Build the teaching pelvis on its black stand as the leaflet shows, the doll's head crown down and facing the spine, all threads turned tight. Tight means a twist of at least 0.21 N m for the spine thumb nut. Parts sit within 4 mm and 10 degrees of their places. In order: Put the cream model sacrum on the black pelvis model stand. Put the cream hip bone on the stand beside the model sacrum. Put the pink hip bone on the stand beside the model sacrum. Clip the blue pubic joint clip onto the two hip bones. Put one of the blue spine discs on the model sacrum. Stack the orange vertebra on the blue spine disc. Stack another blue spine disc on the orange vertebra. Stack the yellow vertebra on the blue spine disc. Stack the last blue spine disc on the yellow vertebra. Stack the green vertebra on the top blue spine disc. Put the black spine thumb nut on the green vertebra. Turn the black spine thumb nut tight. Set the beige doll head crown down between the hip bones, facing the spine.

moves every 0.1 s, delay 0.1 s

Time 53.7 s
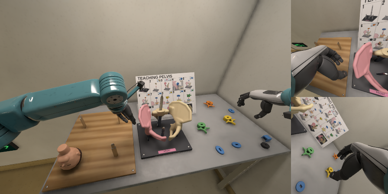C535 R621583337517596520474485596058t515511624i524583625m507583625e636543235 L484588329541591499568469434032t515477625i523430626m507430625e414546286 E490535

R544533500497503497500 L491504498502517508500
R544533500497503497500 L491505498503517508500
R544533500497503497500 L492505498503517508500e491495496
R543533499497503496500 L492504498504516508500e490494495
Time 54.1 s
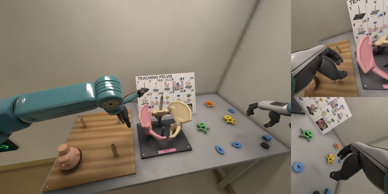C535 R640597337522596514478491597058t515511624i524583625m507583625e636543236 L479590328528596494552480417032t515477625i523430626m507430625e411545285 E490535

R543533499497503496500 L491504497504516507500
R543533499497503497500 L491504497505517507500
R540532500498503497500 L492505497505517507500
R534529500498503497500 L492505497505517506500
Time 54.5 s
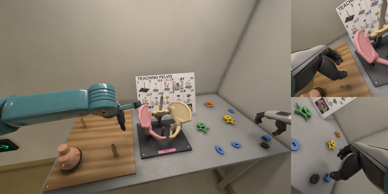C535 R659612336527596509482496598058t515511624i524583625m507583625e635545243 L475592327515599495532490406032t515477625i523430626m507430625e406543282 E490535

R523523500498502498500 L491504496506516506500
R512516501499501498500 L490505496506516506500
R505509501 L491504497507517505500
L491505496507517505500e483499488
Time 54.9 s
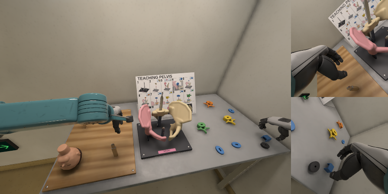C535 R669621336530595505484499599058t515511624i524583625m507583625e634547250 L472594326506600500511500401032t515477625i523430626m507430625e400544279 E490535

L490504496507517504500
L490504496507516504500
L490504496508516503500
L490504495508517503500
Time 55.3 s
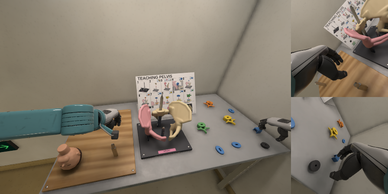C535 R670622336531595505485500599058t515511624i524583625m507583625e634547251 L467596325500599511483511402032t515477625i523430626m507430625e392544273 E490535

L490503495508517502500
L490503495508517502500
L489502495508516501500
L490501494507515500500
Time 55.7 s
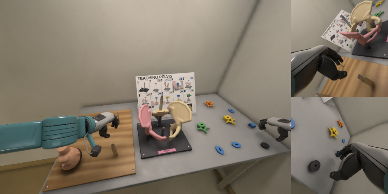C535 R670622336531595505485499599058t515511624i524583625m507583625e634547251 L463597323500597524458522412032t515477625i523430626m507430625e384546264 E490535

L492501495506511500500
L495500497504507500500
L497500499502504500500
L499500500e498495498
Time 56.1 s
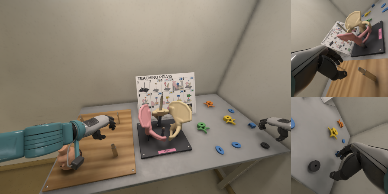C535 R670622336531595505485499599058t515511624i524583625m507583625e634547251 L459597322505595532445529422032t515477625i523430626m507430625e378548256 E490535

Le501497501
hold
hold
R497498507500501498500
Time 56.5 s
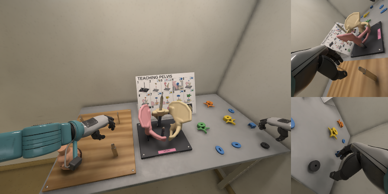C535 R670622336531595505485499599058t515511624i524583625m507583625e634547251 L459597322505594532443529423032t515477625i523430626m507430625e377547256 E490535

R494497516500503496500
R490496528501504494500
R489496536501505492500
R493500539501505492500
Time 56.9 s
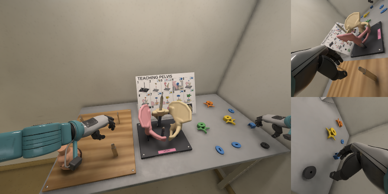C535 R668621343536593504488500599058t515511624i524583625m507583625e633548255 L459597322505594532443529423032t515477625i523430626m507430625e377547256 E490535

R498505537501505493500e484506537
R500508528501503494500
R501505519501502495500
R502504508
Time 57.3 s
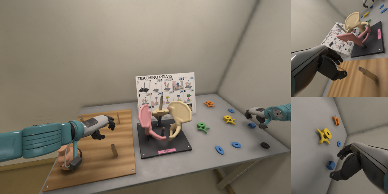C535 R666622357545589503494500600058t515511624i524583625m507583625e627551269 L459597322505595532443529423032t515477625i523430626m507430625e377547256 E490535

hold
R500500500
hold
hold
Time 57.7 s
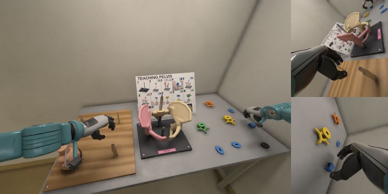C535 R667623360547588502495500600058t515511624i524583625m507583625e626552272 L459597322505594532443529423032t515477625i523430626m507430625e377547256 E490535

R503505500t501504500i500497500m500498500
R506510500499501500500t501507500i500491500m500492500
R508516499i500489500m500490500
R509518500500501500500t500505500i500495500m500496500
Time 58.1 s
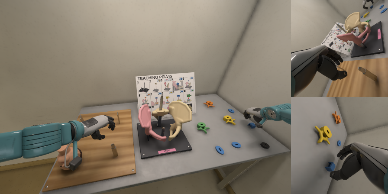C535 R668625359547588502496500600052t515514624i524580625m507580625e625553273 L459597322505594532443529423032t515477625i523430626m507430625e377547256 E490535

R508515500t500504500i500496500m500496500
R506511500
Rt500499500i500500501m500500501
R501502500t500505500i500497500m500498500
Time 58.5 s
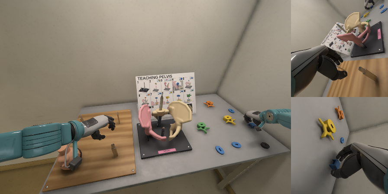C535 R671632359547588501497500600039t516519624i524573625m507573625e622558277 L459597322505595532443529423032t515477625i523430626m507430625e377547256 E490535

Rt500501500i500499500m500499500
Rt500505499i500497499m500497499
Rt499500500i500501500m499500500
hold
hold
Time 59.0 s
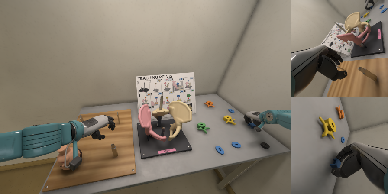C535 R672632359547588501497500600034t515522624i524571625m506572625e622558277 L459597322505594532443529423032t515477625i523430626m507430625e377547256 E490535

R500499501
Rm501500500
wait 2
Rt500505500i500495500m500496500
hold
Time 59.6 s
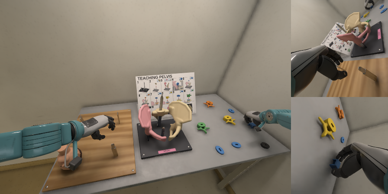C535 R672632359547588501497500600036t515521624i524572625m507572625e622558277 L459597322505594532443529423032t515477625i523430626m507430625e377547256 E490535

Rt500505500i500495500m500496500
Rt500504500i500495500m500496500
Rt500504500i500495500m500496500
Rt500504500i500495500m500495500
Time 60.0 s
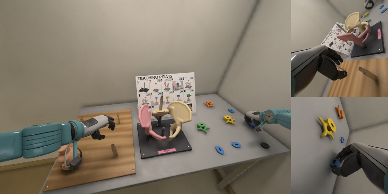C535 R672632359547588501497500600025t515527624i524566626m507567625e622558277 L459597322505594532443529423032t515477625i523430626m507430625e377547256 E490535

Rt500501500i500499500m499500500
Rt501507498i499497499m500498499
R500501500t502514496i499494498m500496498
Rt502517495i499492497m500493497
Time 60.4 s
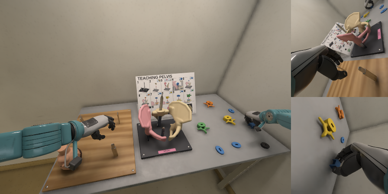C535 R672632359547588501497500600023t515527624i524564626m506566625e622558277 L459597322505594532443529423032t515477625i523430626m507430625e377547256 E490535

R499495500
R500486500i499491498m499493498
R501480499i499491498
R500480500
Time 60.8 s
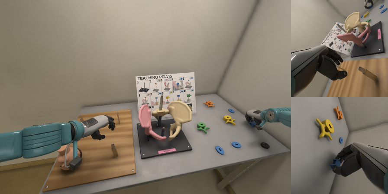C535 R672628359547588501497500600021t515529624i524564626m506565625e623557276 L459597322505595532443529423032t515477625i523430626m507430625e377547256 E490535

R500485500
hold
hold
hold
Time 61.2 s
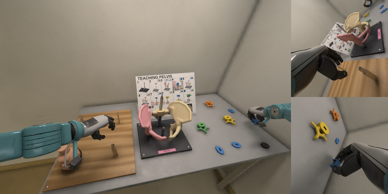C535 R671623359547588501497500600021t515529624i524564626m506565625e625553274 L459597322505594532443529423032t515477625i523430626m507430625e377547256 E490535

R498493496500500501500
R494485492
R481481488500499502500
R467481486500498502500
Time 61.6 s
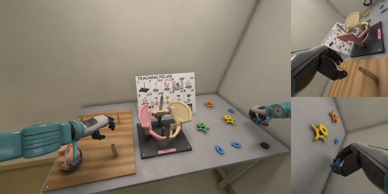C535 R670620358546589501497500600021t515529624i524564626m506565625e627551270 L459597322505595532443529423032t515477625i523430626m507430625e377547256 E490535

R457480485499498502500
R453480484499499502500
R451480484500499502500
R450481484500498503500
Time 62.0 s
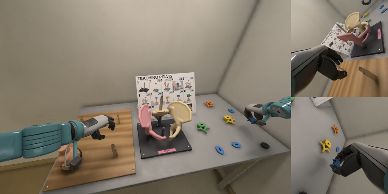C535 R651611351544590502494500600021t515529624i524564626m506565625e632547258 L459597322505595532443529423032t515477625i523430626m507430625e377547256 E490535

R450481485499498503500
R450481485499498503500
R450482484
R451482484499499502500
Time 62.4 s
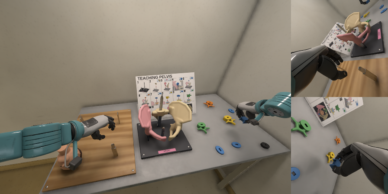C535 R630602345541591504491499600021t515529624i524564626m506565625e634546251 L459597322505595532443529423032t515477625i523430626m507430625e377547256 E490535

R450482485498498503500
R449482485498498503500
R449483485499498502500
R450483485499498502500
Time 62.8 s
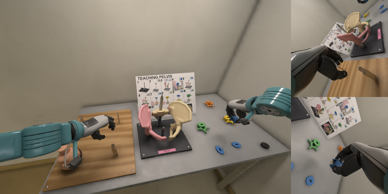C535 R608594338538592504489500599021t515529624i524564626m506565625e634545251 L459597322505595532443529423032t515477625i523430626m507430625e377547256 E490535

R450483485499498503500
R449484485
R449485486499498502500e490493531
R449485486499498502500e486488534
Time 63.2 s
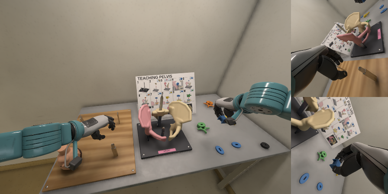C535 R586587332535593505487500599021t515529624i524564626m506565625e632545259 L459597322505595532443529423032t515477625i523430626m507430625e377547256 E490535

R449486486499498502500
R448489486498499502500
R448491487499499503500t500515496i498490497m500493497
R447493488499498503500
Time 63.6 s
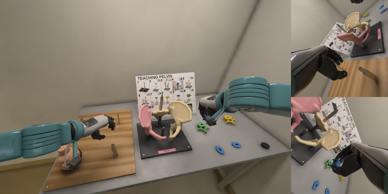C535 R564582326532595504485501599021t515529624i524564626m506565625e624539275 L459597322505595532443529423032t515477625i523430626m507430625e377547256 E490535

R447499489499498502500
R448506492499498502500e458492539
R453519497
R461531501499499501500
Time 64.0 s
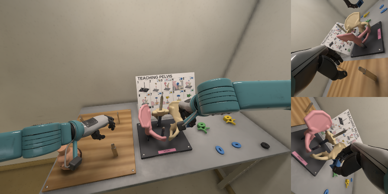C535 R542583322529596505482501598021t514528624i524564626m506565625e608536293 L459597322505595532443529423032t515477625i523430626m507430625e378547256 E490535

R470538505500499501500
R477536506500499502500
R484528505
R489519503
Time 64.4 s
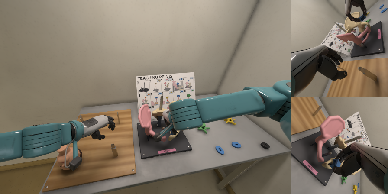C535 R530598324528596504481502598021t514528624i524564626m506565625e595542302 L459597322505595532443529423032t515477625i523430626m507430625e378547256 E490535

R495509502t503516496i499491497e494502502
hold
R500500500
hold
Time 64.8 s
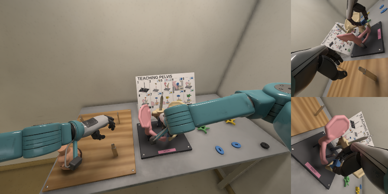C535 R528601325528596504481501598021t514528624i524563625m506565625e592545304 L459597322505594532443529423032t515477625i523430626m507430625e377547256 E490535

hold
hold
R500501500501501497500
R499502500502502494500
R497504499503503491500
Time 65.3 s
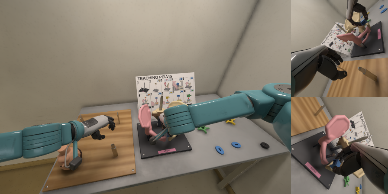C535 R528602325529596505481501598021t514528624i524563625m506565625e591545304 L459597322505595532443529423032t515477625i523430626m507430625e377547256 E490535

R497506499504503489500e472495510
R498508499503503489500e472493509
R498509500502503491500e476494507
R499511500502501495500e484495504
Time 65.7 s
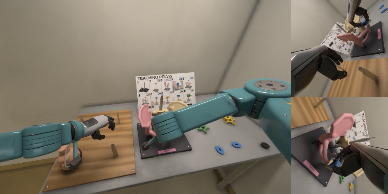C535 R527604325543590507485499599021t515528624i524563625m506565625e581543308 L459597322505595532443529423032t515477625i523430626m507430625e378547256 E490535

R500513500501500498500e490494502
R500511500e495497501
R500508500
hold
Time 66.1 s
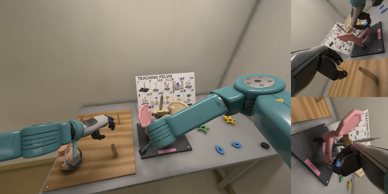C535 R527608325547588508487498599021t515528624i524563625m506565625e575541309 L459597322505594532443529423032t515477625i523430626m507430625e377547256 E490535

hold
hold
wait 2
R500500499
hold
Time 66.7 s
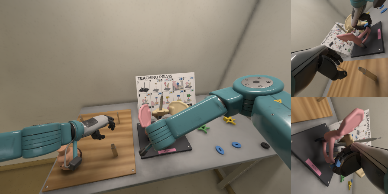C535 R527609325547588508487498599021t515528624i524563625m506565625e575542309 L459597322505595532443529423032t515477625i523430626m507430625e377547256 E490535

hold
hold
hold
R500501500
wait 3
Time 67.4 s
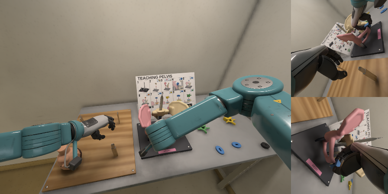C535 R527610324547588508487498599021t515528624i524563625m506565625e575542309 L459597322505594532443529423032t515477625i523430626m507430625e377547256 E490535

R500500501500501500500
hold
hold
hold
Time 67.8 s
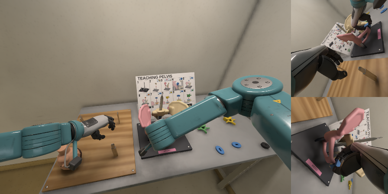C535 R527610325547588508487498599021t515528624i524563625m506565625e575542309 L459597322505594532443529423032t515477625i523430626m507430625e377547256 E490535

Rt501508498i499496499m500497499
Rt500499500i500499500m500499500
Ri500501500m500501500
Rt500499500i500502500m500502500
Rt500499500i500503500m500503500
Rt500498500i500503500m500503500
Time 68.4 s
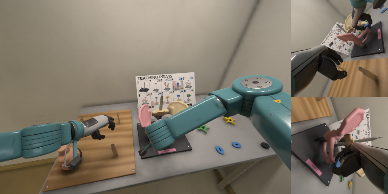C535 R527610325547588508487498599025t514526625i524565626m507567625e575542309 L459597322505594532443529423032t515477625i523430626m507430625e377547256 E490535

Rt501493500i500508500m500508500
Rm500506500
hold
hold
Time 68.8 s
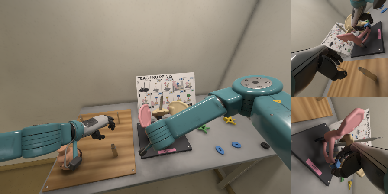C535 R527610325547588508487498599038t515520625i524573626m507573625e575542309 L459597322505594532443529423032t515477625i523430626m507430625e377547256 E490535

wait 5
R500498500
R500491500e501487500
R500480500500500501500e500476498
R500467500501499502500
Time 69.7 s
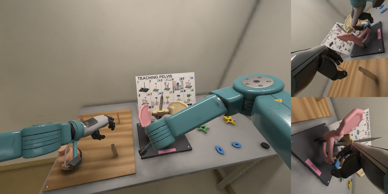C535 R527608325547588507487498599040t515519625i524574626m507574625e575540309 L459597322505595532443529423032t515477625i523430626m507430625e377547256 E490535

R504458500501498503500
R520459505502496505500
R537465511504494506500
R547473514504494507500
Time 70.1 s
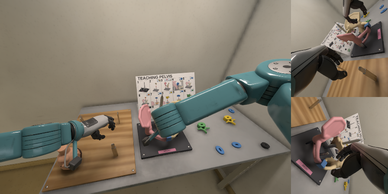C535 R530592326543590511484496599040t515519625i524574626m507574625e584530305 L459597322505594532443529423032t515477625i523430626m507430625e378547256 E490535

R550479515504494507500
R551482516504494507500
R552484516504494507500
R553485517504495507500
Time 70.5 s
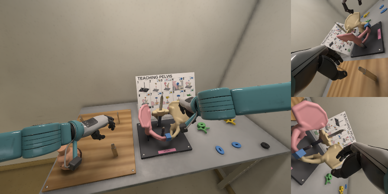C535 R551583332531593520476488596040t515519625i524574626m507574625e614532287 L459597322505594532443529423032t515477625i523430626m507430625e377547256 E490535

R553487517503495507500
R554488517503494507500
R553491516504494507500
R547500513504495507500
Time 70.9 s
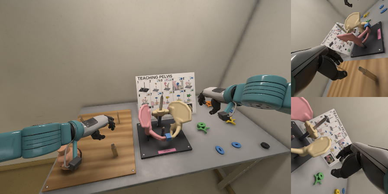C535 R573577339519594526469480593040t515519625i524574626m507574625e631541262 L459597322505594532443529423032t515477625i523430626m507430625e377547256 E490535

R539510510503495506500
R524516506
R511516502501498502500
R503510500
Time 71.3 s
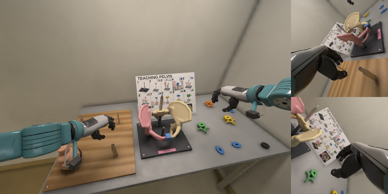C535 R589579344510594531465474590040t515519625i524574626m507574625e634547248 L459597322505594532443529423032t515477625i523430626m507430625e377547256 E490535

R501503500
hold
hold
B503498500
B514493500
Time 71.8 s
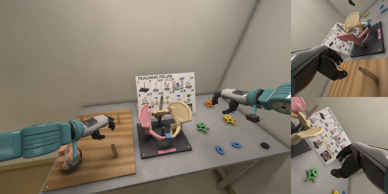C535 R590582344508594532465473589040t515519625i524574626m507574625e635547247 L459597322505594532443529423032t515477625i523430626m507430625e377547256 E490535

B527487500
B539481499
B547477499
B550476499
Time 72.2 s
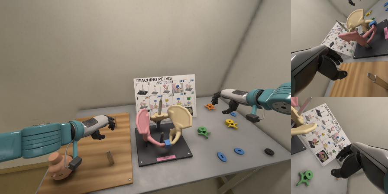C535 R590582344508594532465473589040t515519625i524574626m507574625e635547247 L459597322505594532443530423032t515477625i523430626m507430625e378547256 E490535

B546478499
B538482499
B527487499
B513493500
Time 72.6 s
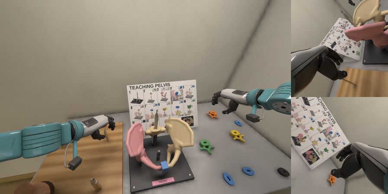C535 R590582344508594532465473590040t515519625i524574626m507574625e635547246 L459597321505595532443529423032t515477625i523430626m507430625e377547255 E490535

hold
hold
hold
hold
